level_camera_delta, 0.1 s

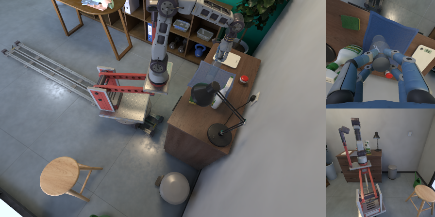R 420 778 821, 0 100 0, 14 0 99, 9, tips 19 -12 146, 18 14 147, -18 12 147, -18 -13 146. Base. Camera 1876, 5 88 48, 100 -5 0

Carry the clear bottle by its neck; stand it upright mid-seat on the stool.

R500500500500500500491t500510496i500482492m500484493r500517493 B454517445
